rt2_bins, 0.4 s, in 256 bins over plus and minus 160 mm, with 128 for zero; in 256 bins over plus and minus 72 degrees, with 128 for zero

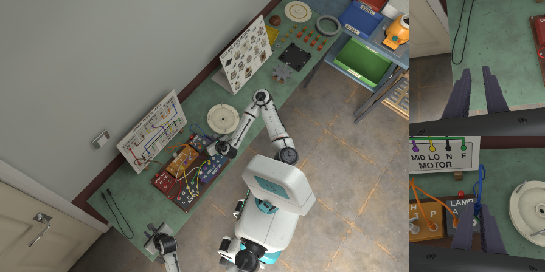R 453 -295 130, 60 -35 -72, -50 -86 0, 11. L 491 281 212, 49 -13 -86, -25 -97 0, 20. Base. Camera 245 379 1825, 12 -37 -92, -91 -41 5

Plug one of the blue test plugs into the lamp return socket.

0 128 129 105 128 127 128 254 128 128 128 128 128 128 214 128 128 128
